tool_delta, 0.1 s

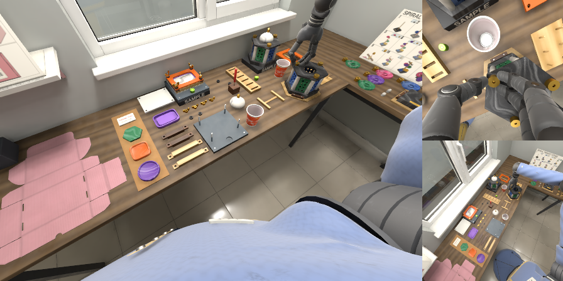R 471 494 852, 1 100 1, 100 -1 3, 15, tips 0 -20 177, 15 18 179, -15 17 179. Base. Camera 649, 0 83 56, 100 0 0

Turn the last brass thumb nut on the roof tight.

R500499500500500522485t500513495i500491496m500491496 B500500500
